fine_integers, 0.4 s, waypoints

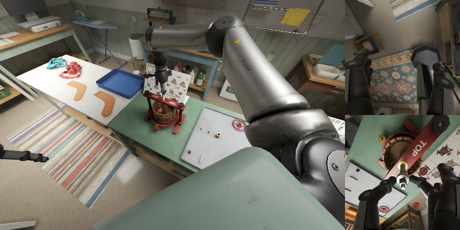R 682 -218 1110, 0 0 -100, 99 -13 0, 26, tips 0 -22 145, 23 78 145, 0 22 147, -23 78 145. L 406 380 1217, -6 20 -98, 23 -95 -21, 126, tips 0 76 145, 23 -74 147, 0 -74 147, -23 -74 147. Base. Head -24 52. Camera 139 -44 1597, 55 -24 -80, -41 -91 0
68154,-21757,111031,23650,20663,15,2553,0,-2162,14454,2303,7784,14509,0,2161,14714,-2303,7784,14509,40581,37968,121723,-29105,-3541,482,12610,0,7570,14488,2303,-7406,14655,0,-7406,14655,-2303,-7406,14655,0,0,0,-4181,9066

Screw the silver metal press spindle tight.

68235,-21539,111007,12186,28937,79,3604,0,-2762,14454,2303,9461,13585,0,2665,14595,-2303,9460,13585,40575,38005,121678,-29109,-3536,509,12610,0,7570,14488,2303,-7406,14655,0,-7406,14655,-2303,-7406,14655,16,-3,-1,-4177,9065
